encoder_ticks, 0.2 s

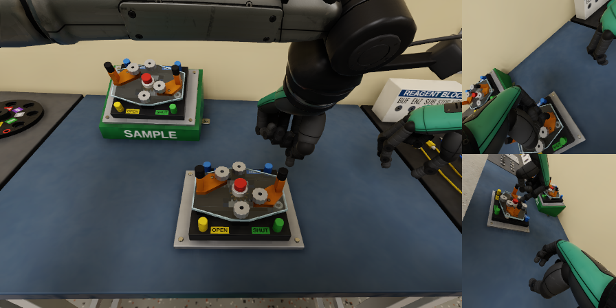R joints 144 118 -109 123 104 -84 -29, 359 -406 107, 0 1 -100, 77 64 1, 33, tips 15 23 124, 23 71 125, 7 71 125, -10 40 66, -21 39 60. L joints 121 -4 -88 92 82 -87 84, 390 -191 136, -17 5 -98, -95 24 18, 0, tips 21 -44 80, 17 -47 124, 6 -44 75, -10 -40 66, -23 -39 60. Torso joints 181. Base. Head -16 32. Camera 175 -25 380, 69 -23 -68, -26 -96 5
3688,3391,808,3445,3232,1090,1713,33,15,23,124,23,71,125,7,71,125,-10,40,66,-21,39,60,3422,1997,1050,3099,2986,1059,3000,0,21,-44,80,17,-47,124,6,-44,75,-10,-40,66,-23,-39,60,181,0,0,2048,1870,2411

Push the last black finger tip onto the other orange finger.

3688,3392,806,3445,3231,1091,1712,33,15,23,124,23,70,125,7,71,125,-10,40,66,-21,39,60,3420,1999,1044,3104,2984,1067,3004,0,21,-44,81,17,-47,125,6,-44,75,-10,-40,66,-23,-39,60,181,0,0,2048,1868,2411
